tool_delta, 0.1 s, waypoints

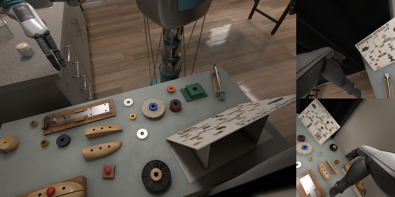R -301 281 393, 0 100 0, 59 0 -81, 96, tips 15 -12 123, 21 106 124, 4 106 125. L 403 240 553, 0 100 0, -59 0 81, 96, tips 15 12 123, 21 -106 124, 4 -106 125. Base. Camera 661, -4 80 60, 100 5 0

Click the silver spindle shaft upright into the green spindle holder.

R511527500500500500500 L501501500500500500500 B491494487
